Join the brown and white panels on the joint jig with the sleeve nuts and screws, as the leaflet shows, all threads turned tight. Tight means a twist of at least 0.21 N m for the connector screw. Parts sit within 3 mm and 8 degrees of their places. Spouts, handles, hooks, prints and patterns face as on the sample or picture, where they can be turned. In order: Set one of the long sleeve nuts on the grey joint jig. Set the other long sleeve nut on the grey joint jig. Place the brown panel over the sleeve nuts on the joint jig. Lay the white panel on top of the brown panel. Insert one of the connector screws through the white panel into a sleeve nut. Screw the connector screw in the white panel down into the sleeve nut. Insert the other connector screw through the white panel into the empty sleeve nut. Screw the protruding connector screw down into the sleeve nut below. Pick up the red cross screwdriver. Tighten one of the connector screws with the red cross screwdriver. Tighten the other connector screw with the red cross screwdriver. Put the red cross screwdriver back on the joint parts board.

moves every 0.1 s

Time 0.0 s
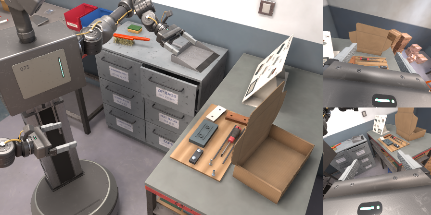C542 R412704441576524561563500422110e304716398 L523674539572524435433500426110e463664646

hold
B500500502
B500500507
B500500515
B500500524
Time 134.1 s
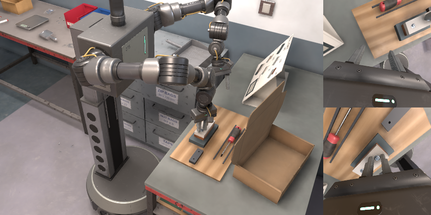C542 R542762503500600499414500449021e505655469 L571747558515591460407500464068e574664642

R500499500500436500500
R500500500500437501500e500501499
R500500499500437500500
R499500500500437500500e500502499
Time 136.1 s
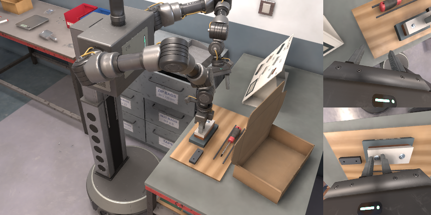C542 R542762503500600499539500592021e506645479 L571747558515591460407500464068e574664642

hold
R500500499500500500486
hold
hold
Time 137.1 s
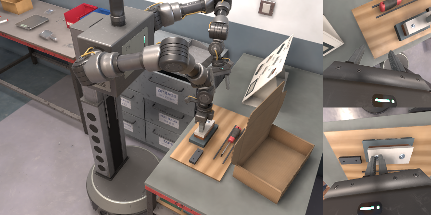C542 R542762503500600499539501592009e506645479 L571747558515591460407500464068e574664642

R500500500500546500500
R500500500501562500500e499524473
R500500500501563500500
R500500500501564499500
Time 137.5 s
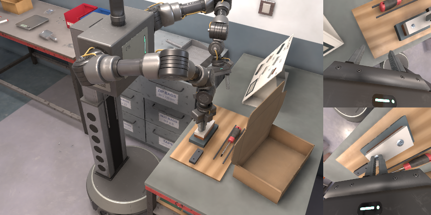C542 R542762503500600500588501548009e506652472 L571747558515591460407500464068e574664642

R500500500500563499500
R500500500500564500500
R500500500500563500500
R500500500500563500500
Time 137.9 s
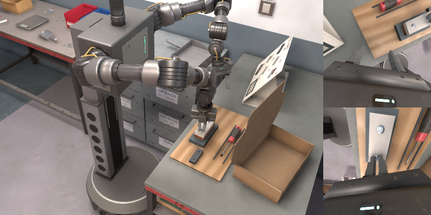C542 R542762503499600500595500467009e505658467 L571747558515591460407500464068e574664642

R500500500500564499500
R500500500500564499500
R500500500500564499500
R500500500500564500500e500508497
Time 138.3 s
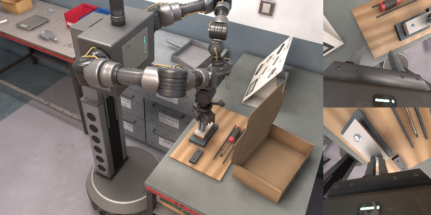C542 R542762503500600500540500408009e505664464 L571747558515591460407500464068e574664642

R500500500500564500500
R500500500500563500500
R500500500500563500500
R500500499500564500500e500507498
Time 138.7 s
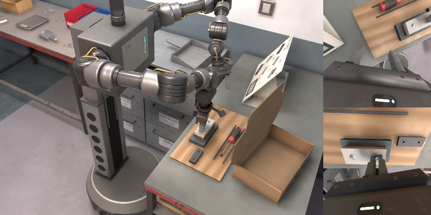C542 R542762503500600500459500409009e505668462 L571747558515591460407500464068e574664642

R500501499500563500500e500501500
R500500500499564500500
R500500500499564500500e501501502
R500500500500564500500e500495501
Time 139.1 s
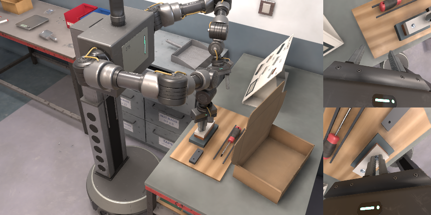C542 R542762503500600500405499469009e505669462 L571747558515591460407500464068e574664642

R500500500500563499500
R499500500500564500500e500497501
R500500500500564500500
R500500500500563500500e500499500
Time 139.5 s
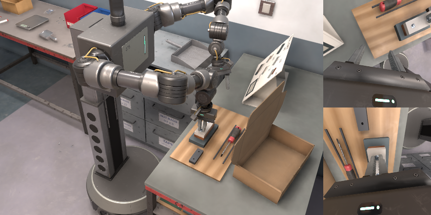C542 R542762503500600500413500549009e505668462 L571747558515591460407500464068e574664642

R500500500500563500500e500500500
R500500500500564500500
R500500500500564500500e500503499
R500500500500563500500e500500500
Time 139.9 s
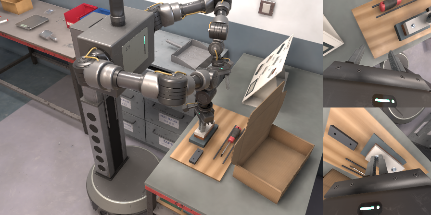C542 R542762503500600500477500597009e505669462 L571747558515591460407500464068e574664642

R500500500500560499500
R500500500500541499500
hold
R500500500500504500500
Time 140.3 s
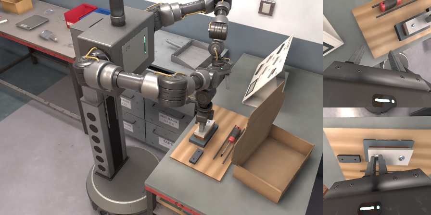C542 R542762503500600499533501594009e505670461 L571747558515591460407500464068e574664642

hold
hold
R500500500500500500513
hold
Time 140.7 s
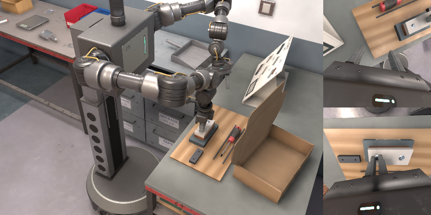C542 R542762503500600499533501594013e505670461 L571747558515591460407500464068e574664642

hold
hold
R500497500 L500500500499492503500
R499490500 L500500500496478510500
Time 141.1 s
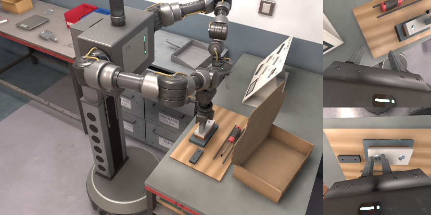C542 R542762503500600499533501594022e505670461 L571747558515591461409497459068e574664642

R497483497500497499500 L499500500494466515500
R493478491499493497500 L500500500493460518500
R488479485498488495500 L499499500493459518500e500499499
R484485479497484494500 L500499500493459518500
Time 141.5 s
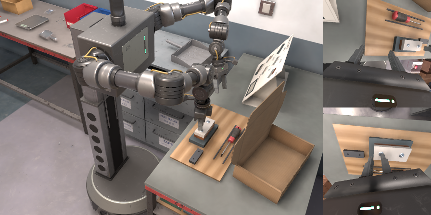C542 R539754500505600498523501597022e502665457 L571747558515591460444475421068e574665643

R481491476496481493500 L500499498495467515478
R481495475496480492500e478490473 L501501495497479510500
R482495476496480492500e476491472 L503502489499489508500
R481494476496480492500e474491472 L504503482500490509500
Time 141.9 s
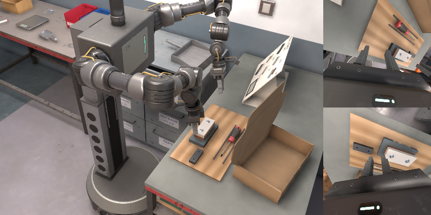C542 R532752490516599495498505600022e494661447 L571747556513591461472465411046e574665641

R480494476496480492500e472493472 L506503476500488512500
R481494476496480492500 L507504472500487514500
R481495476496480492500 L507504471500486515500
R482494477496480492500 L508504470500485515500
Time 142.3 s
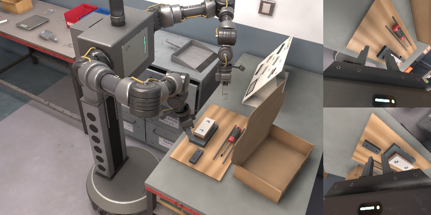C542 R526750482526596496475511596022e482659436 L574749547504593462491463408046e576667632

R481494477496480492500 L508504470500484515500
R481494476496480493500 L508504470500485515500
R481494477496481493500 L507503470499485514500
R482494479496482493500 L507503469499485515500
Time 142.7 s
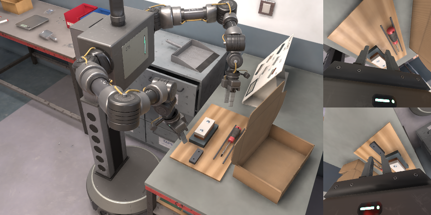C542 R518747473538593499451521584022e466661425 L577750534492592462520464409046e577670621

R485495483497485494500 L508503469499485515500
R490497488498489496500 L508504470500485515500
R494498493494482497500 L508504470500485515500
R498499497485466498500e492501497 L508504470500485515500
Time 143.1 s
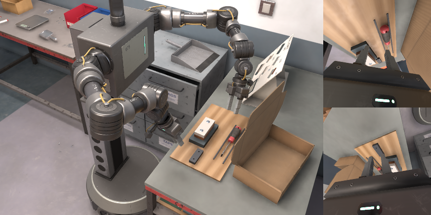C542 R514746468542591503435529570022e454664418 L580752522481589459544471415046e577675611

R500500500477451498500 L509503470499484515500
R501500500473444499500 L508503470499484515500
R500500500473443499500 L507507473500484515500
R500500500473442498500e499499500 L506511477500485515500
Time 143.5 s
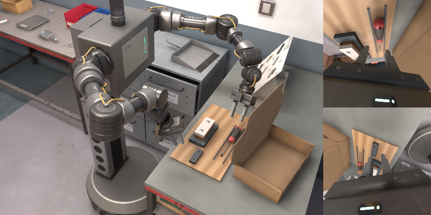C542 R514746468542591502409542499022e453665418 L583754511473585454566482427046e575680600

R499500500473442498500 L504516483500485514500
R499500500473443498500 L502521490499486514500
R500499501473443498500 L500522496499487513500
R500500501473443498500 L500520499499489510500
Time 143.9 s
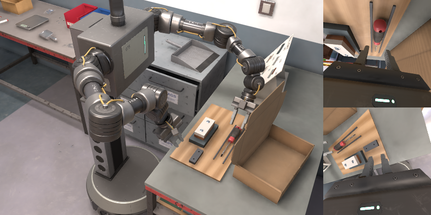C542 R514746468543590503441530425022e453665418 L583761508466579448580495440046e574689596

R500500500478454499500 L500515500500492507500
R500500500488474499500 L500510499500495505500
R500500500496491500500 L500506499500497503500
hold
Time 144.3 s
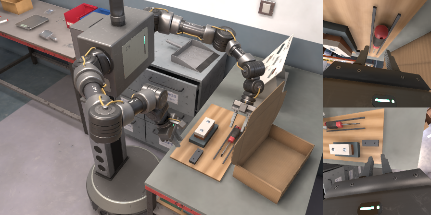C542 R514746468542591503469517407022e453666418 L583765507465577446584500446046e573694596

L499501500500499500500
hold
hold
hold
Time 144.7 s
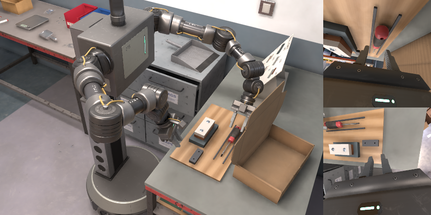C542 R514746468542591503468517407022e453666418 L583765507466577446584500446046e573694596

R500500500495489499500e500496501 L500504501
R500500500489478499500 L500509501
R500499500486471499500 L500516502
R500499501486472499500 L500519502
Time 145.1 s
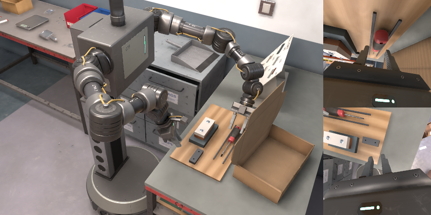C542 R514746468543590502495505400022e453665418 L583769508466577446584500446046e573696596

R500500500491481500500 L500518501
R500500500496491500500 L500514500
L500508500
hold
